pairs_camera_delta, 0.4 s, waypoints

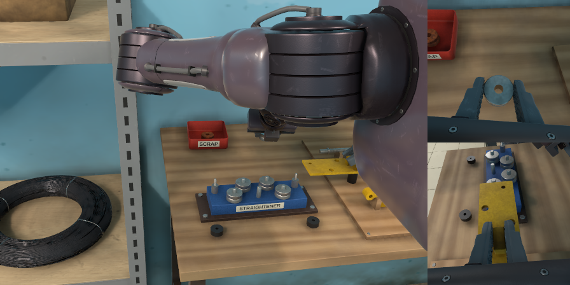R 309 33 1036, -83 54 16, -16 -50 85, 14. L 134 -25 1163, -1 26 97, 100 4 0, 35. Base. Camera 656, 3 -87 -50

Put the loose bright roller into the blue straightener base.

R: position x=+0 y=-1 z=-1 rotation rx=+0.0 ry=+0.0 rz=+0.1 grip=-14 | L: position x=-27 y=+82 z=-133 rotation rx=+0.2 ry=-4.4 rz=-2.7 grip=-10
